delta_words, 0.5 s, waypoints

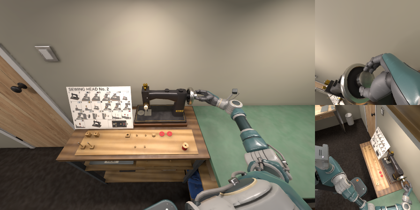R 252 437 542, -100 0 -1, -1 8 100, 38, tips 14 21 124, 24 73 125, 7 74 125, -9 40 60, -21 39 55. Base. Head -21 44. Camera 654, 0 69 72, 100 0 0

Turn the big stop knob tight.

R down 2 away 2 tipnear 57 close 14t503520495i499490498m500489497r499501497l500501497 B501500500
